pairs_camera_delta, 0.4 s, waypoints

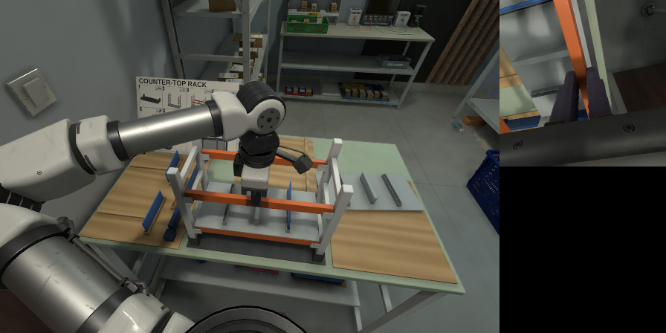R 15 68 521, 0 71 70, -14 70 -70, 11. Base. Head -2 45. Camera 1468, 0 -71 -70

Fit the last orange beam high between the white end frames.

position x=+0 y=+4 z=+3 rotation rx=+0.3 ry=+0.0 rz=+0.0 grip=-11 | base forward=+0 left=+0 turn_left=+0.0 | head pan=+0.0 tilt=+0.1
